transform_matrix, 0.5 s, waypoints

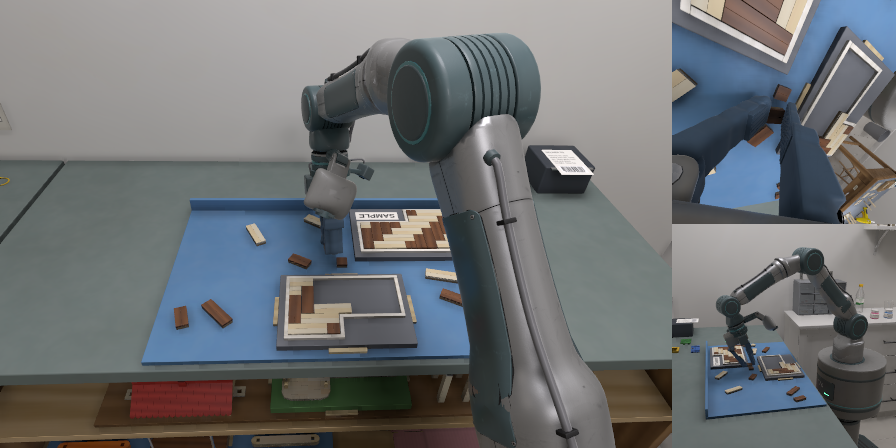R 564 37 51, -34 3 -94, -93 11 34, 18. Base. Camera -37 245 597, 75 -26 -61, -30 -95 4
matrix: -0.112 -0.934 -0.340 0.564 -0.994 0.106 0.035 0.037 0.003 0.341 -0.940 0.051; gripper: 0.018
base: 0.000 0.000 0.000

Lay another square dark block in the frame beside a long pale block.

matrix: -0.233 -0.914 -0.331 0.445 -0.972 0.220 0.076 0.033 0.003 0.340 -0.941 0.053; gripper: 0.017
